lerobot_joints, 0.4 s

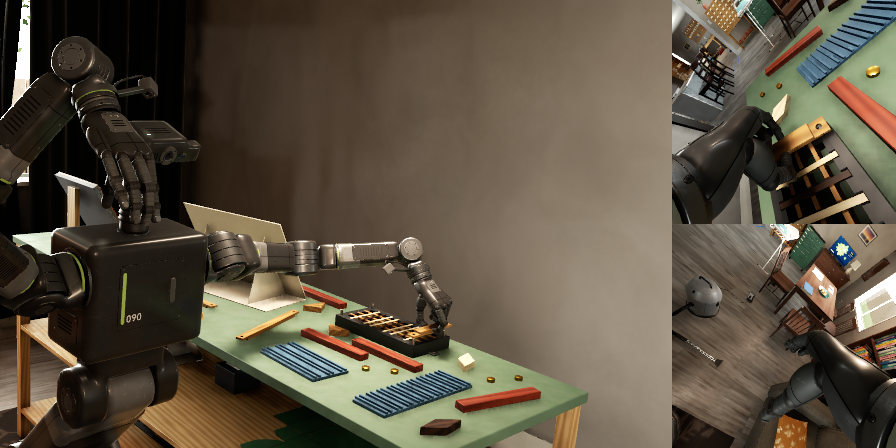R joints 136 44 -69 80 -91 115 -144, 421 -272 1362, 0 0 -100, 100 0 0, 96, tips 15 -12 123, 21 106 124, 4 106 125, -13 107 122, -28 104 102. L joints 133 107 -113 58 102 -73 -58, 262 764 918, 2 5 -100, -99 10 -1, 11, tips 17 -29 107, 18 -64 108, 6 -45 63, -10 -43 56, -22 -42 51. Torso joints 264. Base. Camera 1371 -877 1572, -66 73 -19, 73 68 7
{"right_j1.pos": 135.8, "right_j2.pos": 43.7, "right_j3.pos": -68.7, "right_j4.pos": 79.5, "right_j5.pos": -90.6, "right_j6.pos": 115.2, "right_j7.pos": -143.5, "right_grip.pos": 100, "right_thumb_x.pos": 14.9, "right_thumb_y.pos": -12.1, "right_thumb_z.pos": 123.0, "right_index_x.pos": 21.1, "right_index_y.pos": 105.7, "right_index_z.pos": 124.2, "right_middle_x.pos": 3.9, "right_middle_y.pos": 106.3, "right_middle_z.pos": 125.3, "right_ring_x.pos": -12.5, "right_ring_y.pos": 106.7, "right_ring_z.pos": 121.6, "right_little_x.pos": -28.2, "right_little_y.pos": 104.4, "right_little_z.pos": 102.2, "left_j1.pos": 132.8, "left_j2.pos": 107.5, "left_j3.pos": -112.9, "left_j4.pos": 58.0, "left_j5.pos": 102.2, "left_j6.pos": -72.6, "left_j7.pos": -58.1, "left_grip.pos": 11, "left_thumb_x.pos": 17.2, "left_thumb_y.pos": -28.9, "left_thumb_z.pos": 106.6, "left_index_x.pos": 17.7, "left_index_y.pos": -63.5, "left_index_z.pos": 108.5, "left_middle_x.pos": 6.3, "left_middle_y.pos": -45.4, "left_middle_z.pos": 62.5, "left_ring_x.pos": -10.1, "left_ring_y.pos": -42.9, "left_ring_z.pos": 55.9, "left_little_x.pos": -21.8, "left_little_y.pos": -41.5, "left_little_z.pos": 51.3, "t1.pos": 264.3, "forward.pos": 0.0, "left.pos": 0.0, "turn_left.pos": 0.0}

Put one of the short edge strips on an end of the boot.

{"right_j1.pos": 135.8, "right_j2.pos": 43.7, "right_j3.pos": -68.7, "right_j4.pos": 79.5, "right_j5.pos": -90.6, "right_j6.pos": 115.2, "right_j7.pos": -143.5, "right_grip.pos": 100, "right_thumb_x.pos": 14.9, "right_thumb_y.pos": -12.0, "right_thumb_z.pos": 123.1, "right_index_x.pos": 21.1, "right_index_y.pos": 105.6, "right_index_z.pos": 124.3, "right_middle_x.pos": 3.9, "right_middle_y.pos": 106.3, "right_middle_z.pos": 125.3, "right_ring_x.pos": -12.6, "right_ring_y.pos": 106.7, "right_ring_z.pos": 121.6, "right_little_x.pos": -28.2, "right_little_y.pos": 104.3, "right_little_z.pos": 102.2, "left_j1.pos": 133.0, "left_j2.pos": 107.9, "left_j3.pos": -113.9, "left_j4.pos": 58.3, "left_j5.pos": 102.6, "left_j6.pos": -71.4, "left_j7.pos": -58.7, "left_grip.pos": 0, "left_thumb_x.pos": 17.7, "left_thumb_y.pos": -35.4, "left_thumb_z.pos": 103.8, "left_index_x.pos": 19.5, "left_index_y.pos": -53.5, "left_index_z.pos": 103.5, "left_middle_x.pos": 6.4, "left_middle_y.pos": -44.6, "left_middle_z.pos": 63.1, "left_ring_x.pos": -10.2, "left_ring_y.pos": -43.2, "left_ring_z.pos": 55.6, "left_little_x.pos": -21.1, "left_little_y.pos": -40.6, "left_little_z.pos": 52.1, "t1.pos": 264.3, "forward.pos": 0.0, "left.pos": 0.0, "turn_left.pos": 0.0}
